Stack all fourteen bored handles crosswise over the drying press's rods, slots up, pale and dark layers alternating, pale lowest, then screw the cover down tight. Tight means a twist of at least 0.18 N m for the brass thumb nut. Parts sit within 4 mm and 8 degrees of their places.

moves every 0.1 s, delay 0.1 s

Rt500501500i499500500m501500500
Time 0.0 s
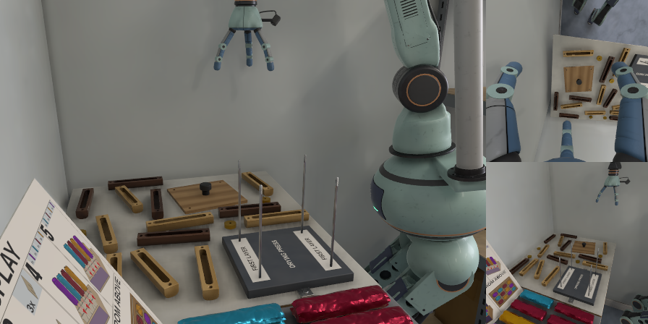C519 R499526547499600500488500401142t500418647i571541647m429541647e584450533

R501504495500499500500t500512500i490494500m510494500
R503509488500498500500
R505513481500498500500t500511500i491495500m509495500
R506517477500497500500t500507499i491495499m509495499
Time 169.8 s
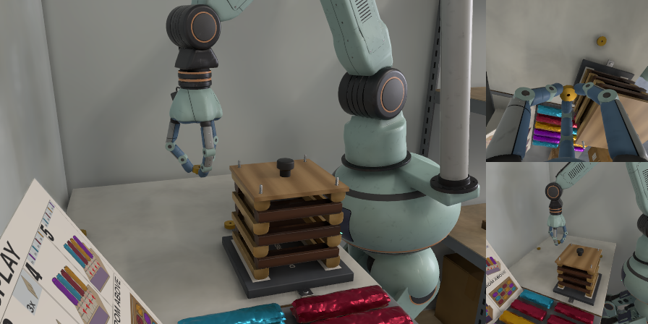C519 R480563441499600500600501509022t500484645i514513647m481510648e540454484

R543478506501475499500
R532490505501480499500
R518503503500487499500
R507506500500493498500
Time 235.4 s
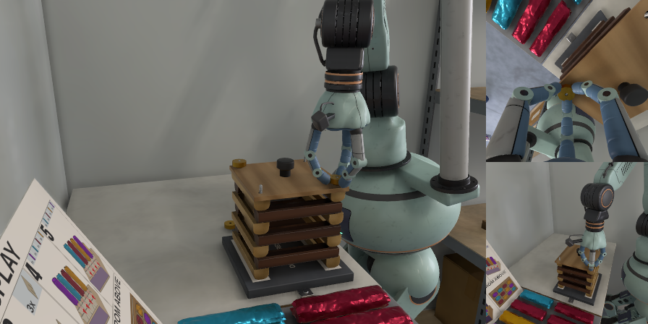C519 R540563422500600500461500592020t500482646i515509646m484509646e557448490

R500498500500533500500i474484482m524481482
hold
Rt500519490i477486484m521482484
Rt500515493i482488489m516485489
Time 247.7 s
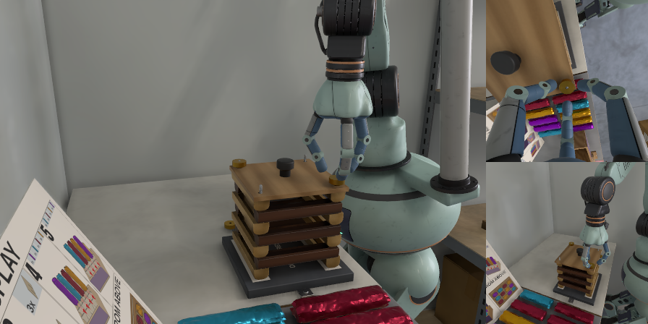C519 R541559422500600500590500457037t500473647i523513646m477514646e558448492

R500501500500464500500
R500501500500464499500
R500501500500464499500
R500501500500465500500
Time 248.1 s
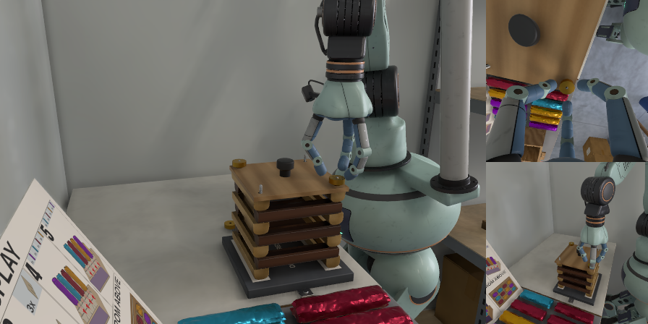C519 R541559422500600500600500502037t500473647i523513646m477514646e558448492

R500501500500465500500
R500501500500465500500
R500501500500464500500
R500501500500464500500
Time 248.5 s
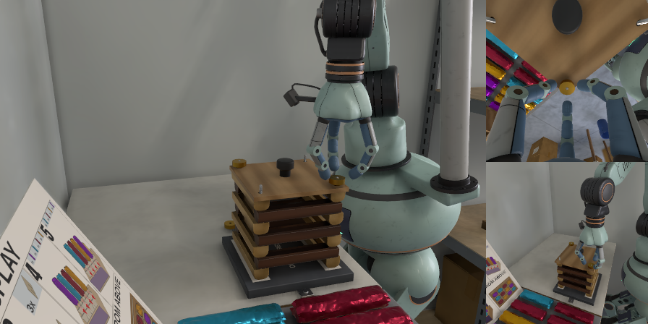C519 R540559422500600500581500558037t500473647i523513646m477514646e558448492

R500502500500466499500
R500506501500476499500
R500510501500487500500
R500507500
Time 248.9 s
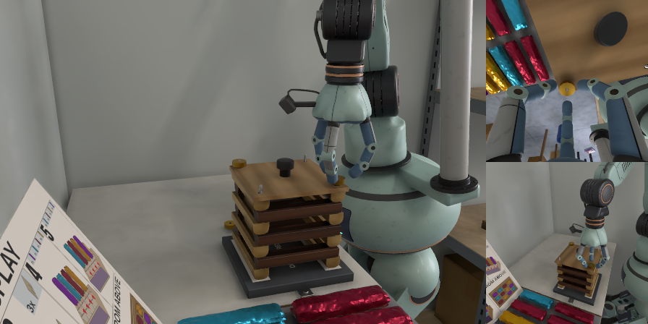C519 R541561422500600500546499589037t500473647i523513646m477514646e558448491

R500502500500499500500
hold
hold
R500501500t500511500i491495501m509494501
R500502500t500506498i494496498m506496498
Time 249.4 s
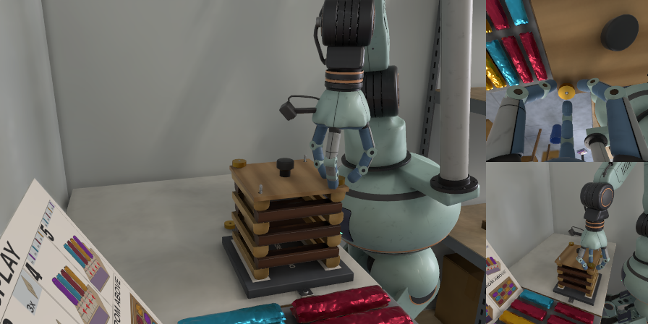C519 R540563422500600500542500591037t500473647i523513646m477514646e557448490

Rt500504500i497498500m502498500
R500501500500501500500t500501500i495497500m504497500
Rt500506498i493496498m507496498
R500500500500505500500t500513495i484491492m516491492
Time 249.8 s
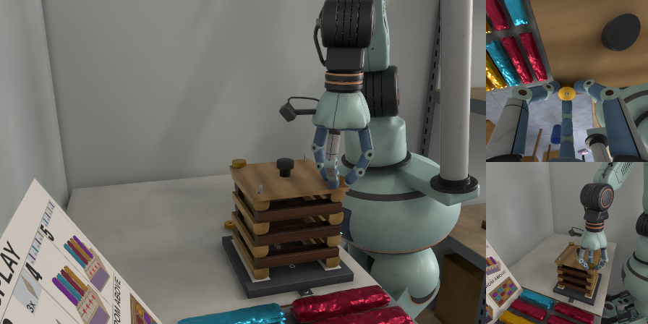C519 R540563422500600500542500591025t500479647i518510647m483510647e557448489

R500500500500524500500t500518491i479488486m521488486
R500500500500541501500i479489486m521488486
R500500500500531501500i478490487m520487487
Ri477491487m520486487
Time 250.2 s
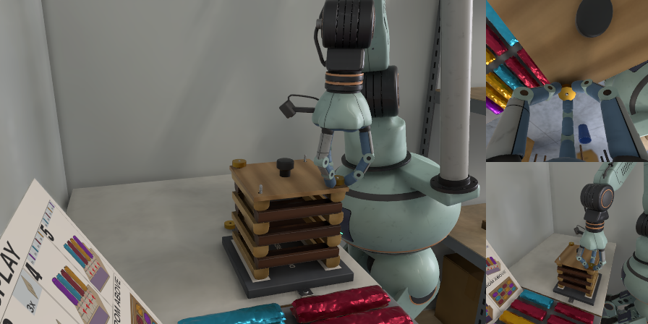C519 R540563422500600500573500568020t500482646i517507645m485510645e557448489

Rt500518490i475491485m521484485
Rt500520489i472490483m523483483
R500499500500503500500i472489482m524482482
R500499500500516500500t500520489i472489482
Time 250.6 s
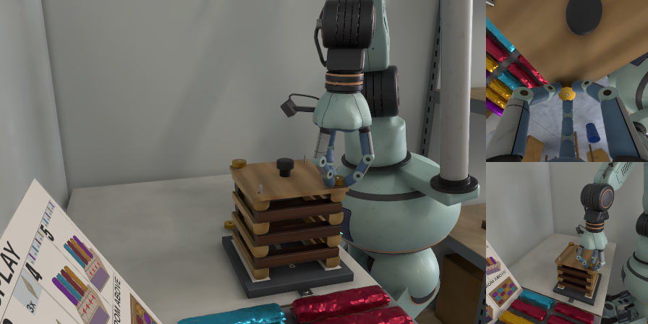C519 R540563422500600500576500565020t500482645i517507645m485510645e557448489

R500499500500529500500
R500499500500535500500
R500499500500534500500
R500499500500522500500i471490482
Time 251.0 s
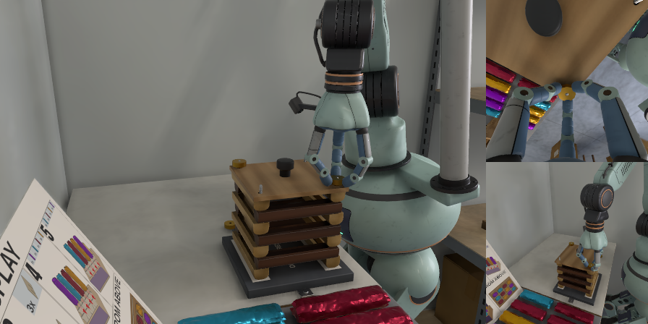C519 R540563422500600500596500528020t500482645i517507645m485510645e557448489

hold
hold
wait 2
Ri471491482m524481482
R500498500
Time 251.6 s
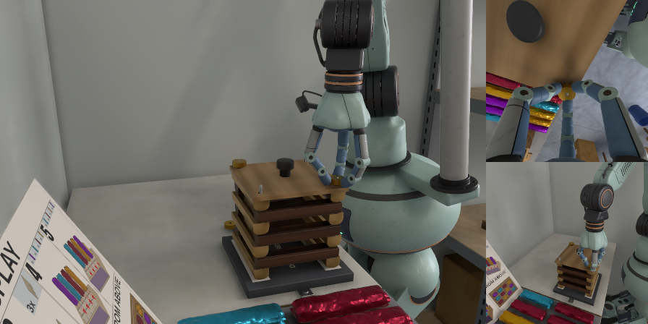C519 R540563422500600500599500516020t500482645i517508645m485510645e557448489

hold
hold
R500498499500516500500
R500498499500531501500
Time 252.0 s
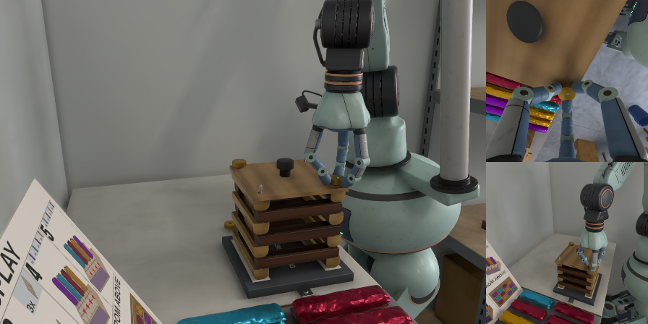C519 R540563422500600500599500516020t500482645i516508645m485509646e557448489

R500498500500537501500
R500498500500535500500
R500498499500522500500i471492482
R500498499500508500500
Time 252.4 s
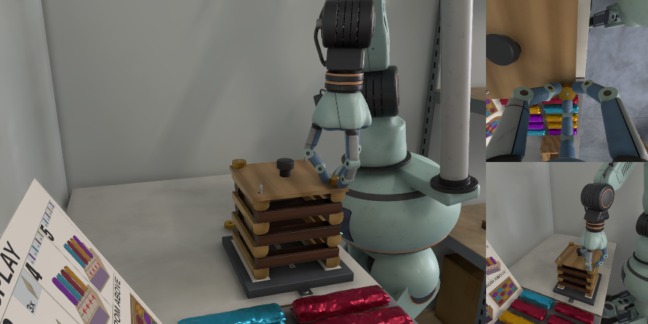C519 R541563422500600500595500468020t500482645i516508645m485509646e557448490

hold
hold
R500498500500513500500
R500498500500524500500
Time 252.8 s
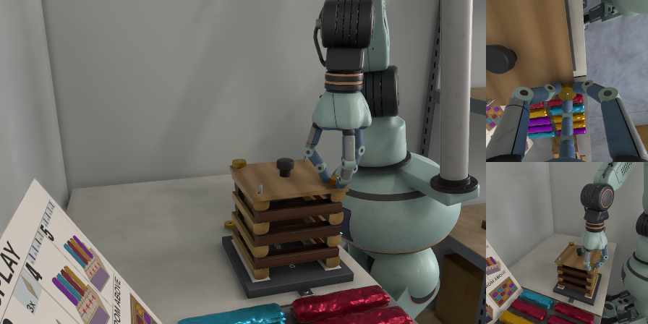C519 R541563422500600500592500461020t500482645i516509646m485509646e557448490

R500498499500517500500
R500498499500506500500
hold
hold
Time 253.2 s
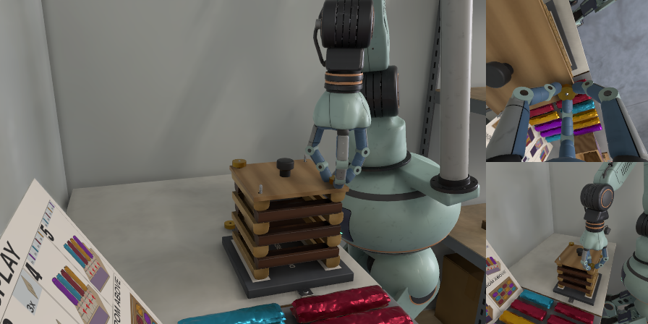C519 R541563422500600500581500441020t500482645i516509646m485509646e557448490

R500498500500518501500
R500498500501533501500
R500498500501525500500
hold
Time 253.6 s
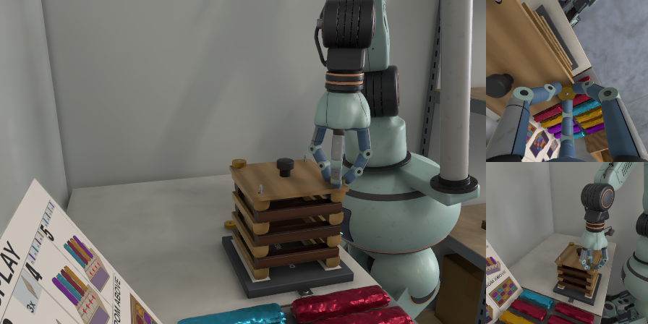C519 R541563422500600500565500424020t500482645i516509646m485510646e557448489

hold
R500499500i476487484m523480482
R500499500500503500500i480484485m523480481
R500498500500517500500
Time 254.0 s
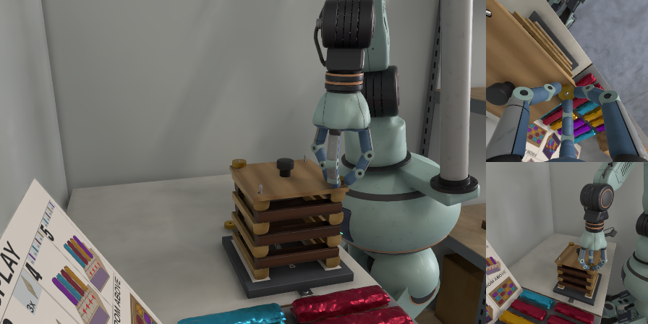C519 R541563422500600500558500419019t500482645i510514644m486510645e557448489

R500498501500529500500i480483486
R500499501500522500500
R500499501500509500500
Rt500522488i480483485m521480482
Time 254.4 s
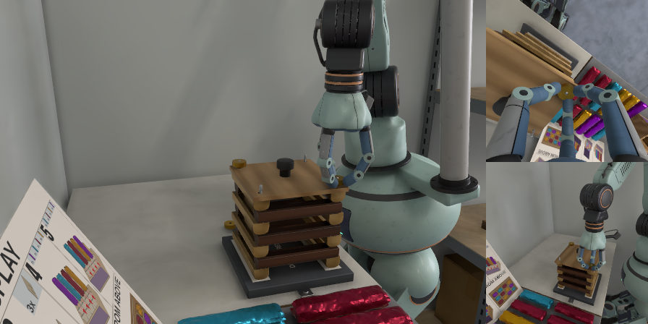C519 R540563422500600500533500406019t500481646i512512645m486510645e557448489

hold
R500499502500501500500
R500499502500508501500i480482485
R500499501500514501500
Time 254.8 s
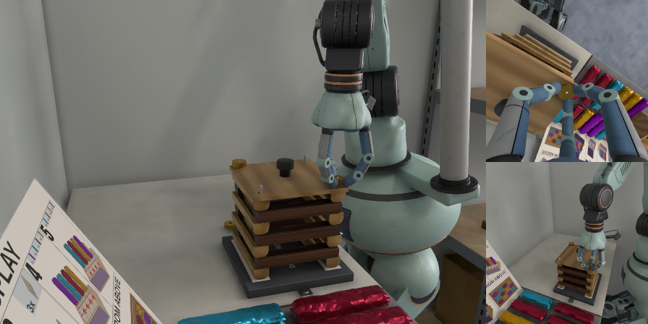C519 R540563422500600500531500405019t500481646i512512645m487510645e557448489

R500499501500510500500
hold
R501499502500501500500
Ri480482485m519479483
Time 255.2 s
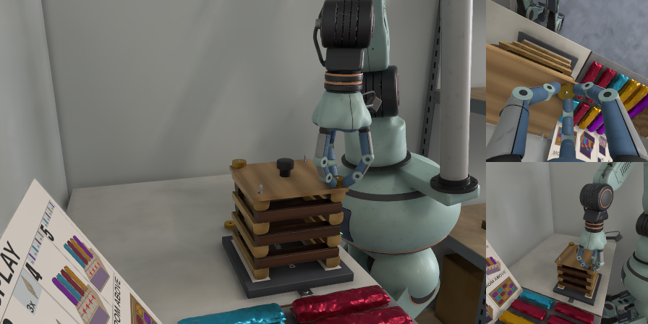C519 R540563422500600500518500402019t500480646i513511645m487510645e557448489

hold
R501499502500502500500
R501499502500508500500
R501499502501513500500
R501499502501510500500i481482486
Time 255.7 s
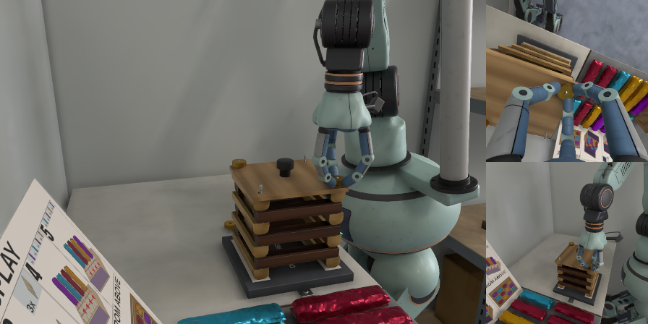C519 R540563422500600500513500401019t500480646i514510645m487510645e557448489

R501499502500505500500
hold
Ri481483486m518479484
R501499502500501500500
R501499502500508500500
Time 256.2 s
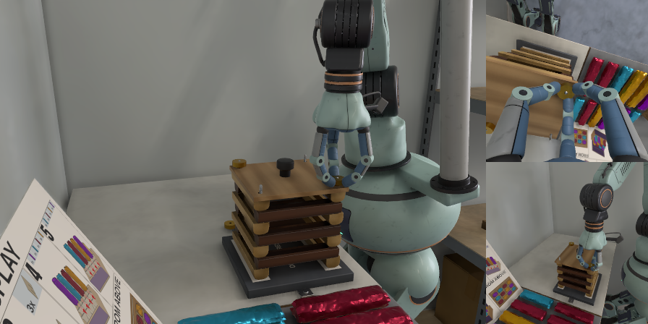C519 R540563422500600500504500400019t500480646i514510645m488510645e557448489

R501499502501514500500
R501499502501511500500i481483486m517478484
hold
hold
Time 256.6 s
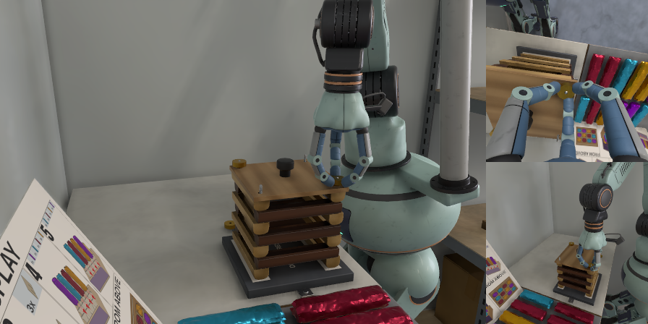C519 R540563422500600500491500400019t500480646i515509645m488510645e557449489

R502499502500508500500m515477484
R502499502500515500500
R502499502500511500500
hold
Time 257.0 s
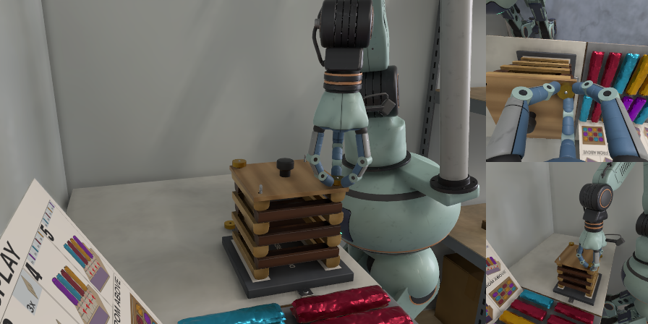C519 R540563422500600500480500402019t500480646i515509645m488510645e557448489

R502499502t500524487i481484487
Rm514476485
R502499502500502500500
R502499502500509500500
R502499502501515500500
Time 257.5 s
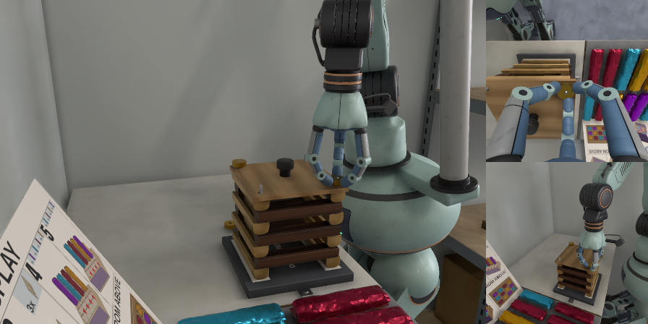C519 R540563422500600500476500403019t500480646i515509645m488510645e557448489

R502499502501512500500
hold
Ri481485487m513475485
hold
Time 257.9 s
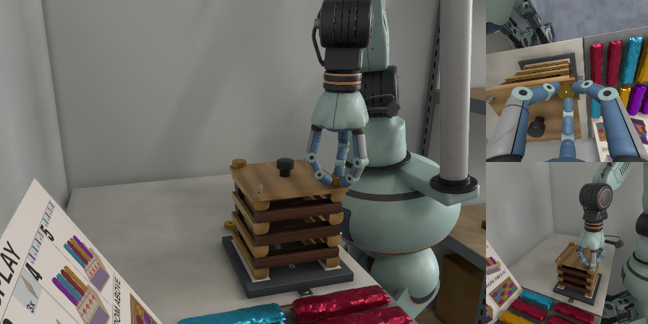C519 R540563422500600500462500408019t500480646i515508645m488510645e557448489

Rt501519491i486488491m513482489
Rt500507497i495496497m504494497
Rt500499500i501500500m499500500
Rt500497500i502501500m497501500
Rt500495500i504502500m495501500
Rt500490500i509505500m488503500
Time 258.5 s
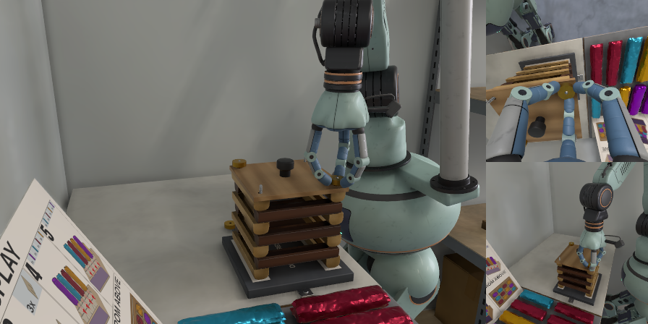C519 R540563422500600500461500408024t500478646i517510646m486513646e557448489

Rt500493500i509505501m487503500
Ri506504501
Rm496501501
hold
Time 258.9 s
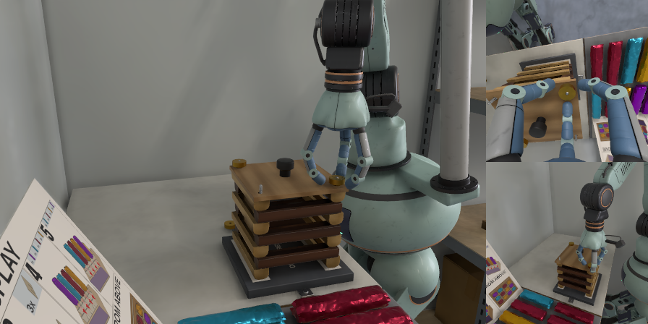C519 R541563422500600500461500408043t500470646i525514646m474515646e557448490

hold
Rm501499500
R500498500
R500487500
R500476500
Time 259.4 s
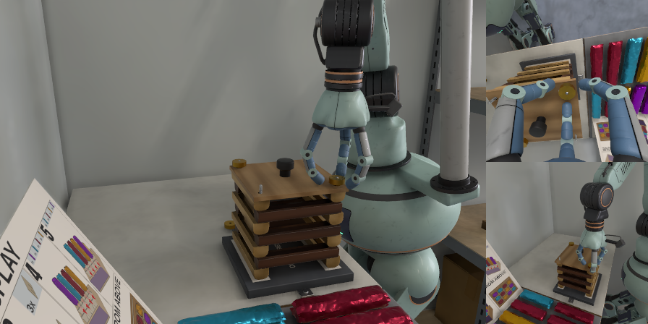C519 R540562422500600500461501408044t500470646i525515646m474515647e557448490

R500473500
R500476499
R500486499
hold
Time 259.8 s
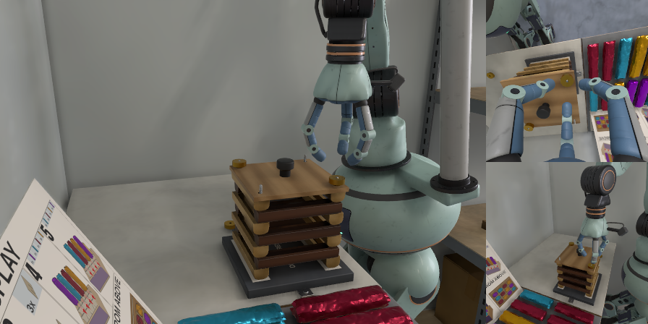C519 R540551422500600500461500408044t500470646i525515646m474515647e559447495

hold
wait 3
R500501500
hold
R500501500
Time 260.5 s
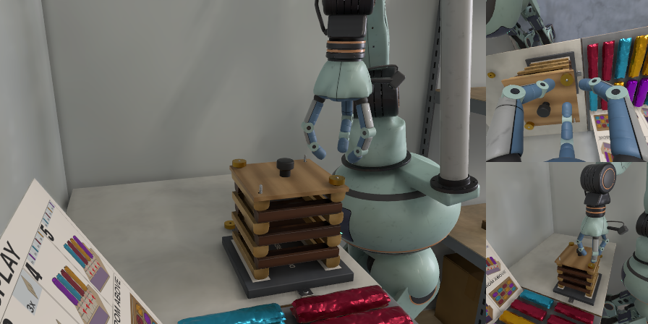C519 R540551422500600500461500408044t500470646i525515646m474515647e560447496

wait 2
B499500500
B491503499
B477509499
B463514499
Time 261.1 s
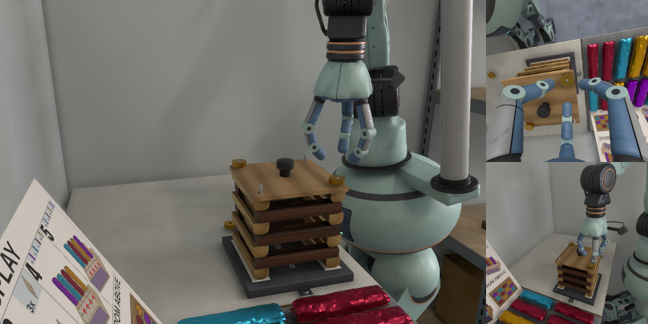C519 R541551422501600500461501408044t500470646i525515646m474515647e561447496

R505500499500500501500 B454517499
B452518498
B460516498
B473511499
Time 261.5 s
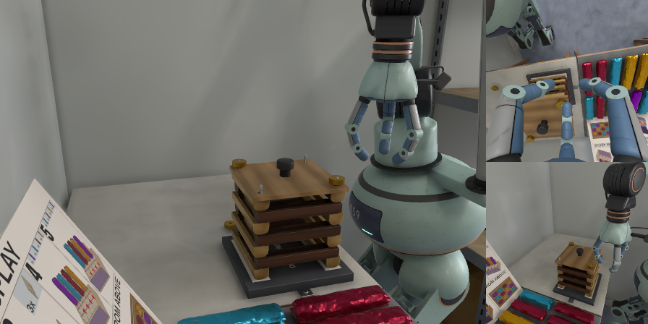C519 R561551421500600500461500408044t500470646i525515646m474515647e580447494

R497500500 B489504500
hold
hold
hold
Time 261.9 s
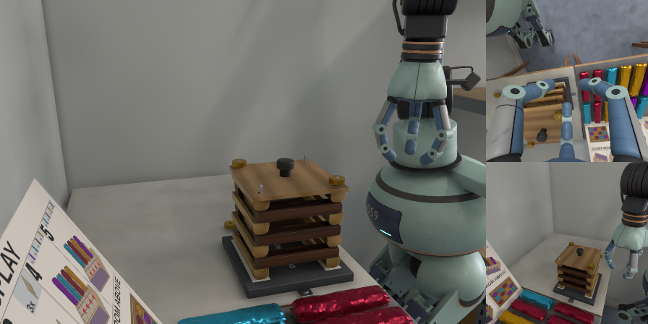C519 R569551420500600500461500408044t500470646i525515646m474515647e588447494

hold
hold
hold
hold
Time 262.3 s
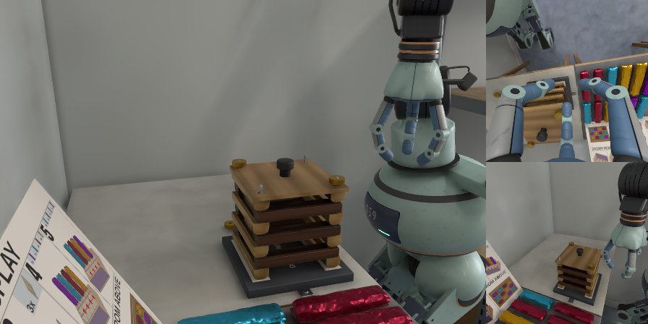C519 R568551420500600500461500408044t500470646i525515646m474515647e588447494

hold
R488501508500496500500
R475502517500492500500
R464503524500488500500
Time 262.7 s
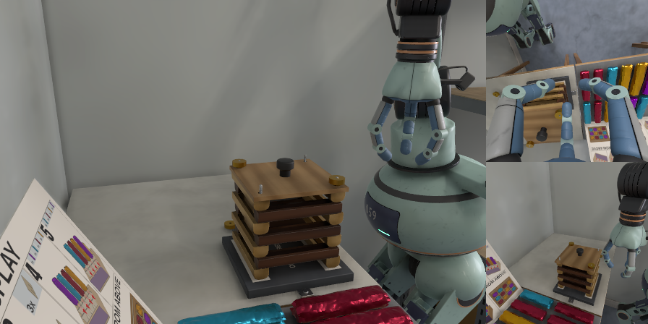C519 R566552422500600500463500407044t500470646i525515646m474515646e588447494

R458504528500486500500
R455505530500485500500
R454505530500485501500
R452504531500485501500
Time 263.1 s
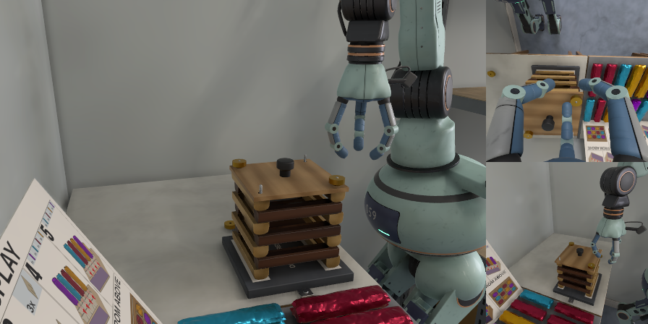C519 R549553433501600500482500402044t500470646i525515646m474515646e588447496

R453504530500485501500
R453505530500484501500
R453505530501484501500
R452505531501484501500
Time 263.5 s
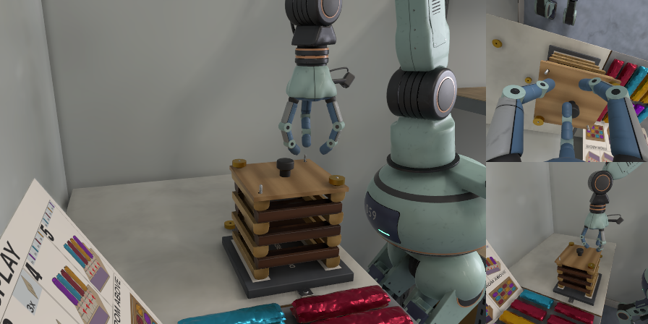C519 R528555446501600499505499400044t500470646i525515646m474515646e585448494

R453505531500485501500
R453509531500485501500
R455515529501485501500
R460525526501484501500
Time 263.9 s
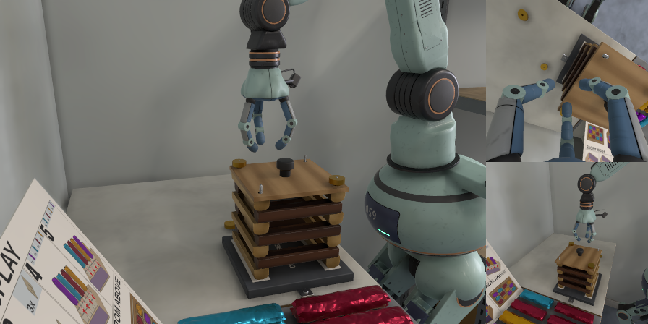C519 R507558459501600499528499404044t500470646i525515646m474515646e574451491

R465535522500484501500
R476544515500485501500
R487551509500485501500
R495555503500485501500
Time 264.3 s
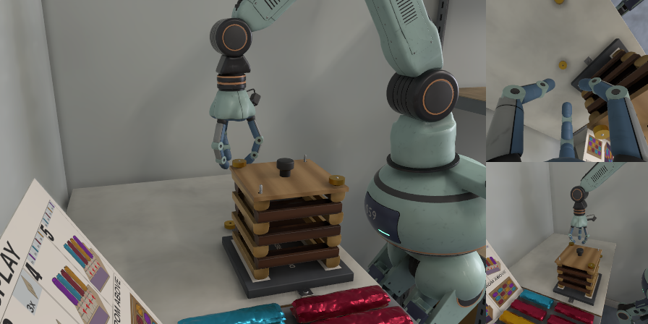C519 R492572468501600500549499413044t500470646i525515646m474515646e559458488

R499553500500486501500
R500542500500490501500
R501528500500494501500
R501514500
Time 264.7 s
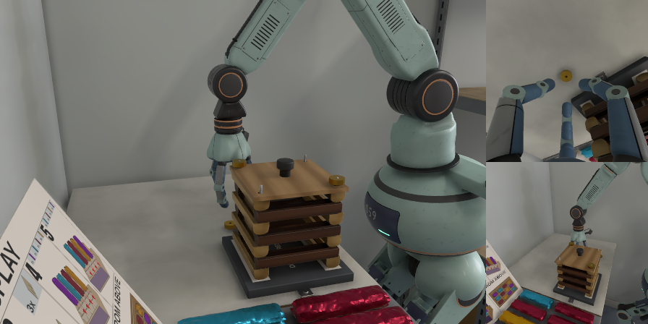C519 R491592469501600500564499424044t500470646i525515646m474515646e546466485

hold
hold
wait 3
R499499500
hold
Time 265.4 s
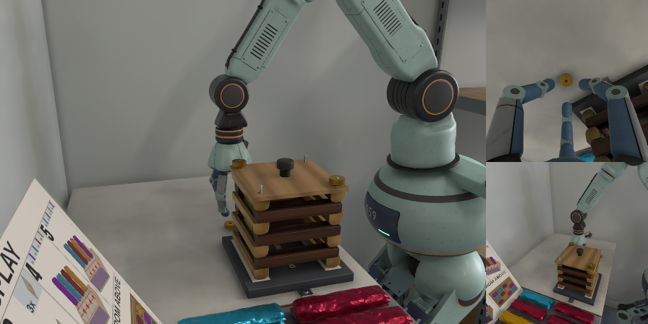C519 R491597469500600500567500426044t500470646i525515646m474515646e545468485

hold
hold
R500508500
R500516500
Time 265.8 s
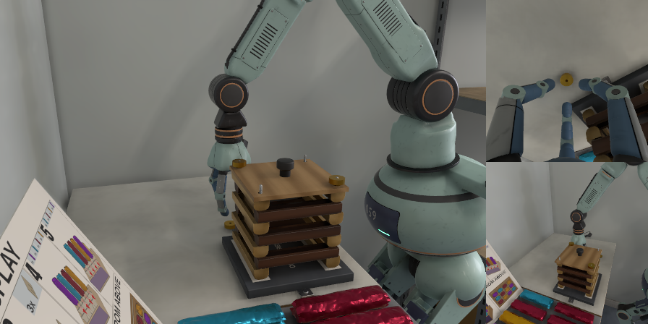C519 R491597469500600500567500426044t500470646i525515646m474515646e545468485

R500520500
R500521500501499499500
R500517501
R500511500500500500500
